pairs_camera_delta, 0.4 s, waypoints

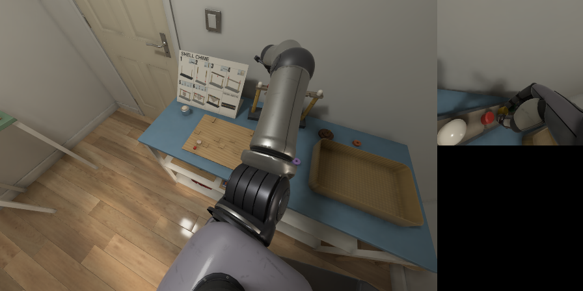R 292 -303 736, 5 51 86, 92 -35 15, 7, tips 13 26 105, 13 53 105, 5 37 63, -9 34 55. Base. Head -55 58. Camera 1491, 0 -53 -85

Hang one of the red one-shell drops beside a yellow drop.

position x=+0 y=+0 z=+0 grip=-7 thumb thumb_x=+0 thumb_y=+5 thumb_z=-2 index index_x=+0 index_y=-5 index_z=-1 middle middle_x=+0 middle_y=+0 middle_z=-2 ring ring_x=+0 ring_y=+0 ring_z=-1 | base forward=+0 left=+0 turn_left=+0.0
